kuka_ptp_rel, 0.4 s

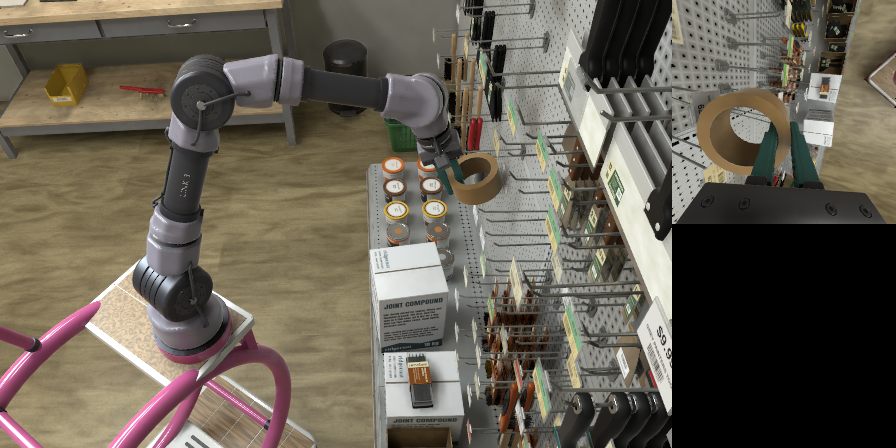R joints 7 21 -43 90 -3 65 -104, 693 -507 1142, 20 -27 -94, -53 78 -34, 16. Camera -145 -878 2035, 51 44 -74, 58 -81 -7

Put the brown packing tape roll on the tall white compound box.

PTP_REL {A1 -2.72, A2 0.35, A3 -0.77, A4 2.84, A5 0.25, A6 -0.53, A7 0.89}
GRIP(0.4)
